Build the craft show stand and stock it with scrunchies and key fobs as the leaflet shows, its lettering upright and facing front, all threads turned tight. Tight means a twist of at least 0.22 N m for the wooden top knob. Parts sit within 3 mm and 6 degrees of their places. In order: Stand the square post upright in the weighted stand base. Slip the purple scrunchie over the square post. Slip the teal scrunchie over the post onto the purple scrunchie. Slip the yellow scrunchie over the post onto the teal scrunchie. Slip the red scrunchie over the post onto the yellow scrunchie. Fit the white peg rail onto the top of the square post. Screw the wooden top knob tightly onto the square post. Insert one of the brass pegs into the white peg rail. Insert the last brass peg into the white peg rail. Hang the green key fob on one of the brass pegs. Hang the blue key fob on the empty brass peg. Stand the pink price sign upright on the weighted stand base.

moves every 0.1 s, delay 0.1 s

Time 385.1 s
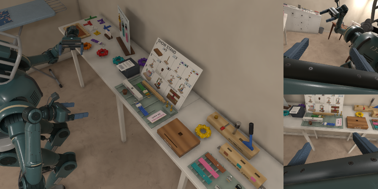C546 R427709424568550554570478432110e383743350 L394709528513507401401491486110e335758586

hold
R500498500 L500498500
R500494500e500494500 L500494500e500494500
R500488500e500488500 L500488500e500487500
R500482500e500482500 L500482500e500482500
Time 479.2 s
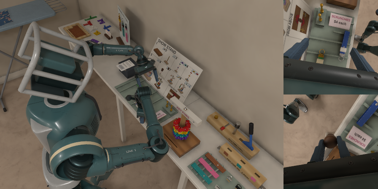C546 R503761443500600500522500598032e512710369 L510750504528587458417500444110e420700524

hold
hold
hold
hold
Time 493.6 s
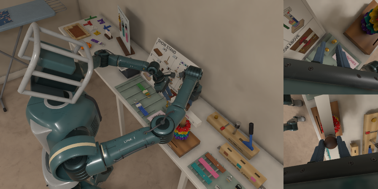C546 R556720434501600501593499538032e516676371 L539759488545587479459500409028e441707515

R499500499499552502500
R499501499499553502500
R499501500499553502500
R499501500499552502500
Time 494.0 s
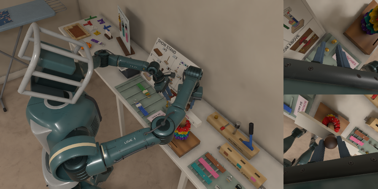C546 R556720434501600500592499460032e517677371 L539759487546587479459500409028e441707515

R499500500499550502500
R499500501500538502500
R499500501500524501500
R499500501500518501500
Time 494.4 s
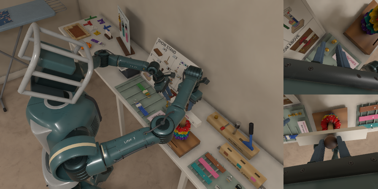C546 R556720434501600499552499415032e516677372 L539759488545587479459500409028e441707515

R500500500501517501500
R500500500501518501500
R500500500501520501500
R500500501500532501500
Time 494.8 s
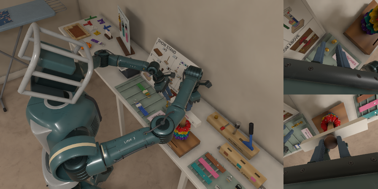C546 R556721434500600500529500404032e516677371 L539759488545587479459500409028e441707515

R500500501500545501500
R500500500499551501500
R500500500499552501500
R500500500499553501500
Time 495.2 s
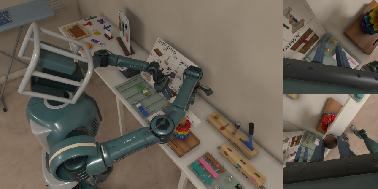C546 R556721434500600500457500410032e516677372 L539759488545587479459500409028e441707515

R500500499499552501500
R500500499498552501500
R500500499498553501500
R499500499498552502500
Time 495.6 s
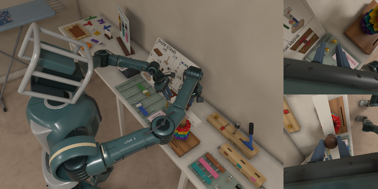C546 R556721434501600501405501468032e517677371 L539759488545587479459500409028e441707515

R499500499498548502500
R499500500499531502500
hold
R498500500500502501500
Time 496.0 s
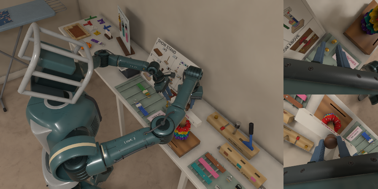C546 R556721434501600500401501514032e516677371 L539759488545587479459500409028e441707515

hold
hold
R500500500500500502511
hold
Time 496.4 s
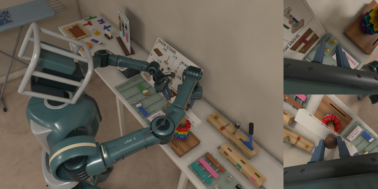C546 R556721434501600500401501514032e516677371 L539759488545587479459500409028e441707515

hold
hold
R500501500500496500500
R500501500501478500500
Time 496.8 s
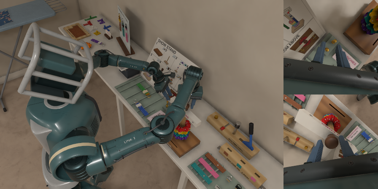C546 R556721434500600500401500512043e516677372 L539759488545587479459500409028e441707515

R500500500501458500500
R500499499501450499500
R500500500501448499500
R500500500501448499500
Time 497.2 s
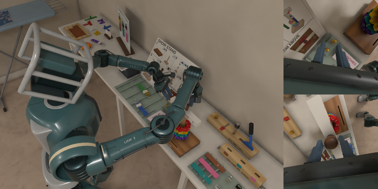C546 R556721434500600500417500445043e516677371 L539759488546587479459500409028e441707515

R500500500501447499500
R500500500502447499500
R500500500501448500500
R500500500501448500500
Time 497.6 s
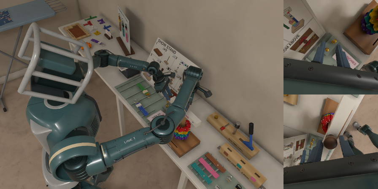C546 R556721434500600500492500400043e516677371 L539759487545587479459500409028e441707515

R500500500501447499500
R500500500502448499500
R500500500501448499500
R500500500501447499500
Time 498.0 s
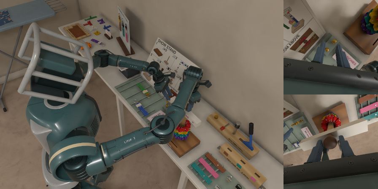C546 R556721434500600500566500425043e516676371 L539759488545587479459500409028e441707515

R500500500501448500500
R500500500501448500500
R500500500501447499500
R500500500502448499500
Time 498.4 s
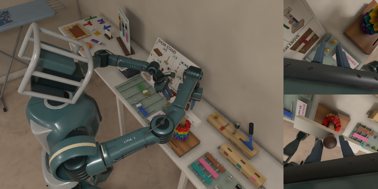C546 R556721434500600500600500496043e516676371 L539759488546587479459500409028e441707515

R500500500502448500500
R500500500501448500500
R500500501501447499500
R500500500501448499500
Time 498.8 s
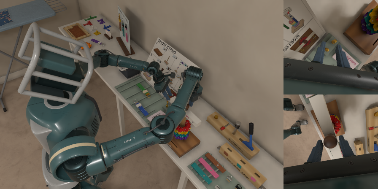C546 R556721434500600500579500561043e516676371 L539759488545587479459500409028e441707515

R500500500501447499500
R500500500501448500500
R500500500501448500500
R500500500501447499500
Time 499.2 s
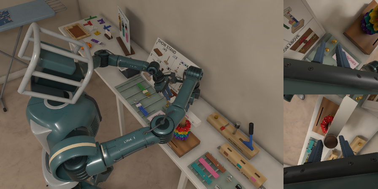C546 R556721434500600500512500599043e516676371 L539759488545587479459500409028e441707515

R500500500501447499500
R500500500501447499500
R500500500501452500500
R500500500501469500500
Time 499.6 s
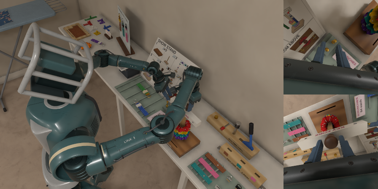C546 R556721434500600500438500579043e516676371 L539759488546587479459500409028e441707515

R500500500
hold
R500500500500500500460
R500500500500500500460
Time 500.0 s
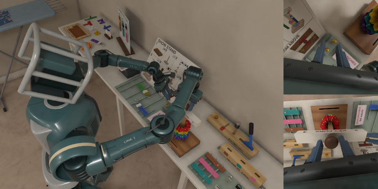C546 R556721434500600500431500572038e516676371 L539759488545587479459500409028e441707515

R500500500500500500461
hold
hold
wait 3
R500500500499522500500
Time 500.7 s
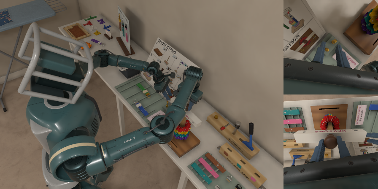C546 R556721434500600500431500572032e516676371 L539759488545587479459500409028e441707515

R500500500499545500500
R500500499499551501500
R500500499498552501500
R500500500498553501500
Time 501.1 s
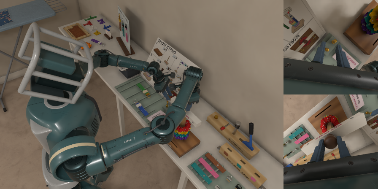C546 R556721434500600501496499600032e517676371 L539759488545587479459500409028e441707515

R500500499498553501500
R500500499498553501500
R500500499497552501500
R499500499497552501500
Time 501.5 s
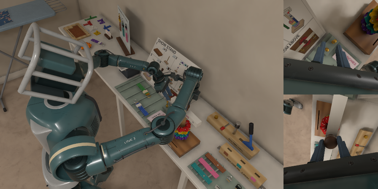C546 R556721434501600501569499572032e517676371 L539759488545587479459500409028e441707515

R499500499498553502500e500504504
R499500499498552502500
R498500499498552502500
R498500500498553502500
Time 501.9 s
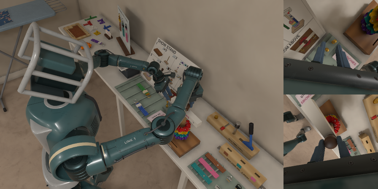C546 R556721434501600500600499500032e517677371 L539759488546587479459500409028e441707515

R499500500499552502500
R499500500500552502500
R499500500500552502500
R499500500500552502500
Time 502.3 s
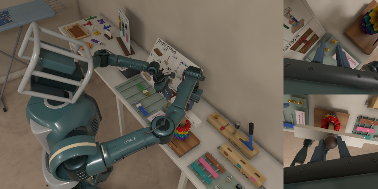C546 R556721434501600500570499429032e517677371 L539759487545587479459500409028e441707515

R499500501500553502500
R500500501500553502500
R500500501500552501500
R500500500500552501500
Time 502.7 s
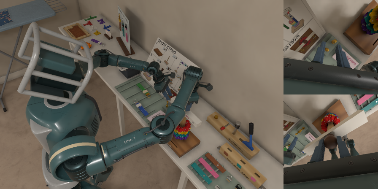C546 R556721434500600500497500400032e516677372 L539759488545587479459500409028e441707515

R500500500499552501500
R500500500499553501500
R500500500499553501500
R500500499498553501500
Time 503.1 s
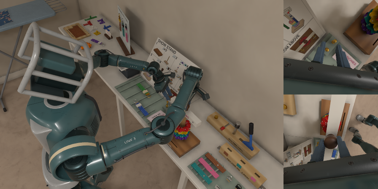C546 R556721434500600501427501432032e517677371 L539759488545587479459500409028e441707515

R500500499498553501500
R499500499498552501500
R499500499498549502500
R499500499499530502500
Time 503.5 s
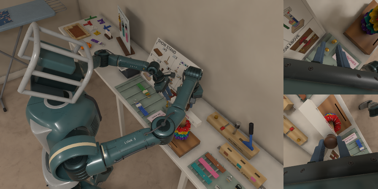C546 R556721434501600500400501504032e517677371 L539759488545587479459500409028e441707515

R499500500500510502500
hold
hold
R499500500500500501511
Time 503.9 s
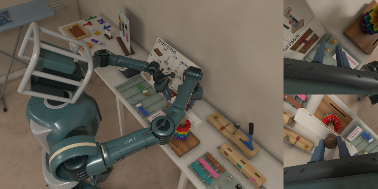C546 R556721434501600500401501513032e517677371 L539759488545587479459500409028e441707515

hold
hold
hold
R500500500500496501500
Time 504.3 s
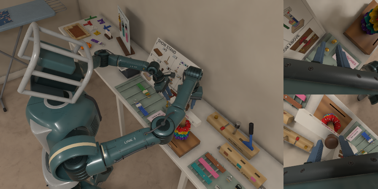C546 R556721434500600500401500513043e517677371 L539759488545587479459500409028e441707515

R500500500500479500500
R500500500501461499500
R500500500501452499500
R500500500501451500500
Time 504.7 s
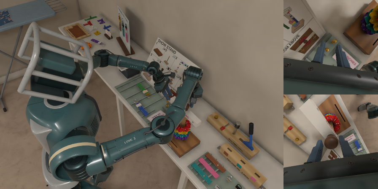C546 R556721434500600500407500464043e516677371 L539759488545587479459500409028e441707515

R500500500501451500500
R500500500501451499500
R500500500502451499500
R500500500501451500500
